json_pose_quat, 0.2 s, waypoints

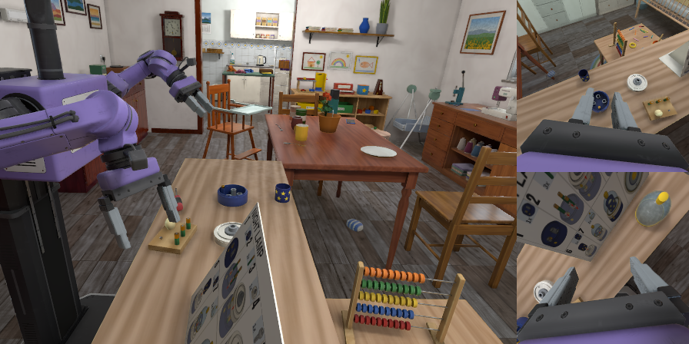R 446 -413 1002, 31 -15 -94, -63 -77 -9, 94. L 454 149 1113, 72 -24 -65, -47 -86 -20, 34. Base. Camera 643 -925 1328, 0 93 -37, 100 2 5
{"right": {"position": [0.446, -0.413, 1.002], "rotation": [0.018, 0.924, -0.338, 0.176], "gripper": 0.094}, "left": {"position": [0.454, 0.149, 1.113], "rotation": [0.013, 0.869, -0.265, 0.417], "gripper": 0.034}, "base": [0.000, 0.000, 0.000]}

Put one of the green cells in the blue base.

{"right": {"rotation": [0.017, 0.925, -0.338, 0.176]}, "left": {"position": [0.447, 0.097, 1.078], "rotation": [0.022, 0.889, -0.291, 0.353]}}
